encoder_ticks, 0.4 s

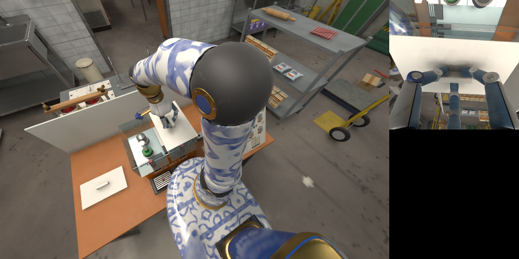R joints -28 1 -16 120 -10 64 44, 378 31 380, -5 -17 -98, 89 -46 4, 26, tips 0 -23 146, 19 14 145, -15 9 147. Torso joints 587. Base. Camera 1 117 878, 47 -27 -84, -49 -87 0
1729,2058,1871,3417,1936,2775,2554,26,0,-23,146,19,14,145,-15,9,147,587,0,0,2048

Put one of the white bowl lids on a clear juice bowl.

1740,2046,1863,3437,1960,2739,2527,11,0,-21,145,14,16,144,-5,3,143,587,0,0,2048
